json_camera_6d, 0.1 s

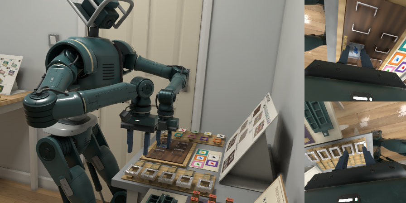R -47 158 970, -7 97 21, -96 -13 27, 43. L 47 184 1262, -6 97 22, 95 12 -28, 33. Base. Camera 1282, 6 -97 -22
{"right": {"position": [-0.047, 0.158, 0.970], "rotation": [-0.287, 0.186, -0.940, -0.956, -0.125, 0.267], "gripper": 0.043}, "left": {"position": [0.047, 0.184, 1.262], "rotation": [0.304, -0.193, 0.933, 0.951, 0.122, -0.285], "gripper": 0.033}, "base": [0.000, 0.000, 0.000]}

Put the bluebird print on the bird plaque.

{"right": {"position": [-0.047, 0.158, 0.970], "rotation": [-0.287, 0.186, -0.940, -0.956, -0.126, 0.267], "gripper": 0.043}, "left": {"position": [0.047, 0.185, 1.262], "rotation": [0.304, -0.192, 0.933, 0.951, 0.123, -0.284], "gripper": 0.048}, "base": [0.000, 0.000, 0.000]}
